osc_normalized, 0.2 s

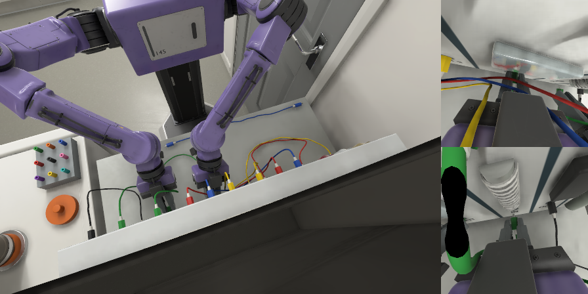R 599 -184 109, 64 -1 -77, -2 -100 0, 14. L 624 -55 106, 64 -17 -75, -2 -98 21, 14. Base. Camera 717 -67 776, -34 13 -93, 34 94 0

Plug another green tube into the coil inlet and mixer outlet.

[0.000, 0.000, 0.000, 0.000, 0.000, 0.000, 0.82, -0.071, -0.008, 0.000, -0.011, 0.014, -0.012, 0.82, 0.004, 0.000, 0.000]
